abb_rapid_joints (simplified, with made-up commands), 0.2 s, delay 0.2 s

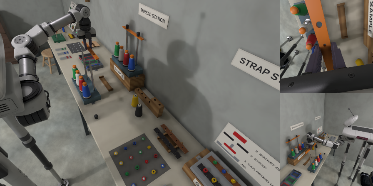R joints -88 108 77 74 75 107 -80, 619 427 332, -1 0 -100, 100 0 -1, 21. Torso joints 663. Base. Camera 345 -571 830, 45 60 -67, 84 -54 8
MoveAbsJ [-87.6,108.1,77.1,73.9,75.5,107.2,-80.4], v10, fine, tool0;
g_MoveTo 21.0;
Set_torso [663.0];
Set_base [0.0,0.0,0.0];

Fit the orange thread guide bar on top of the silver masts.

MoveAbsJ [-92.8,106.7,76.4,80.2,75.3,106.1,-81.3], v150, fine, tool0;
g_MoveTo 0.1;
Set_base [-0.1,0.0,0.0];
